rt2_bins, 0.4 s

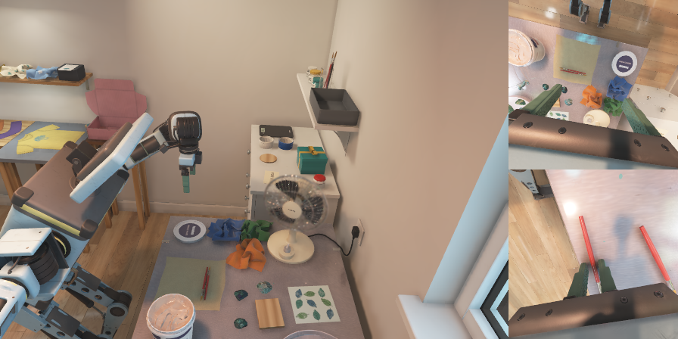R 351 -497 13, 0 0 -100, 100 1 0, 20. L 461 105 407, 0 0 -100, 0 100 0, 110. Base. Camera 683 -988 1129, 1 86 -52, 100 3 6

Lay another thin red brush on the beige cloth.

0 128 128 128 128 128 128 227 128 128 128 128 128 128 0 128 128 128
